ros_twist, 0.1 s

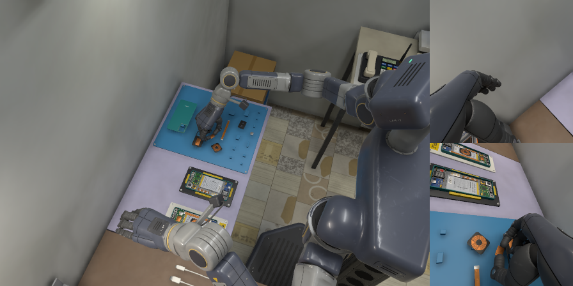R 546 -101 852, -13 4 -99, 35 94 -1, 5, tips 18 32 107, 18 61 108, 7 44 70, -10 41 63, -21 40 57. L 452 389 1157, 26 0 -97, -97 0 -26, 96, tips 15 12 123, 21 -106 124, 4 -106 125, -12 -107 122, -28 -104 102. Base. Camera 195 613 2029, 23 -50 -84, -88 -48 4

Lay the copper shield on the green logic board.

right_twist: {linear: {x: -0.021, y: 0.108, z: 0.002}, angular: {x: -0.01, y: -0.01, z: -1.57}}
right_gripper: {position: 0.003}
right_thumb: {thumb_x: 0.000, thumb_y: 0.000, thumb_z: 0.000}
right_index: {index_x: 0.000, index_y: 0.000, index_z: 0.000}
right_middle: {middle_x: 0.000, middle_y: 0.000, middle_z: 0.000}
right_ring: {ring_x: 0.000, ring_y: 0.000, ring_z: 0.000}
right_little: {little_x: 0.000, little_y: 0.000, little_z: 0.000}
left_twist: {linear: {x: 0.000, y: 0.000, z: 0.000}, angular: {x: 0.00, y: 0.00, z: 0.00}}
left_gripper: {position: 0.096}
left_thumb: {thumb_x: 0.000, thumb_y: 0.000, thumb_z: 0.000}
left_index: {index_x: 0.000, index_y: 0.000, index_z: 0.000}
left_middle: {middle_x: 0.000, middle_y: 0.000, middle_z: 0.000}
left_ring: {ring_x: 0.000, ring_y: 0.000, ring_z: 0.000}
left_little: {little_x: 0.000, little_y: 0.000, little_z: 0.000}
cmd_vel: {linear: {x: 0.000, y: 0.000}, angular: {z: 0.00}}
